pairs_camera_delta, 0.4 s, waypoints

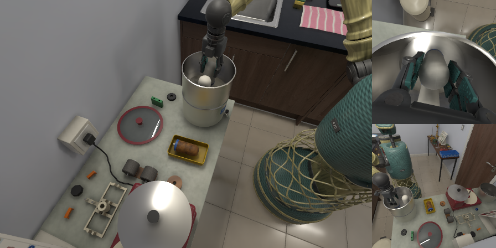R 107 -239 815, 0 54 84, 88 41 -26, 50. Camera 805, 0 -53 -85

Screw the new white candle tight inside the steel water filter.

position x=+0 y=+0 z=+0 rotation rx=+0.2 ry=-0.9 rz=-1.6 grip=+10
